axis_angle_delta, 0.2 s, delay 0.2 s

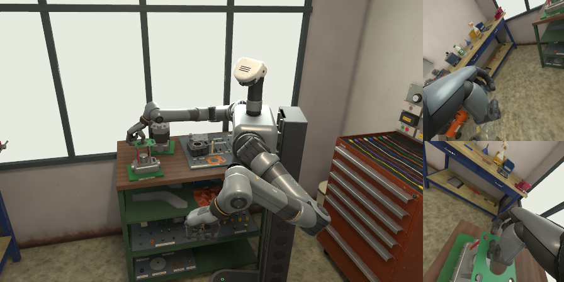R 651 -289 182, -2 6 -100, 99 14 -2, 4, tips 17 30 108, 25 57 109, 6 44 69, -13 41 61. L 220 510 284, 0 0 -100, -98 19 0, 10, tips 18 -28 107, 26 -65 109, 6 -44 75, -13 -40 67. Camera 156 1247 957, 5 -90 -43, -100 -6 2

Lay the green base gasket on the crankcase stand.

right position: 0.0 0.1 -0.6; gripper: 0.0; thumb: 0.1 0.4 -0.2; index: 0.0 -0.4 -0.2; middle: 0.0 0.0 0.1; ring: 0.0 0.0 0.1
left rotation: 0.05 -0.01 1.00 0.1; gripper: 1.0; thumb: 0.0 0.0 0.0; index: 0.0 0.0 0.0; middle: 0.0 0.0 0.0; ring: 0.0 0.0 0.0
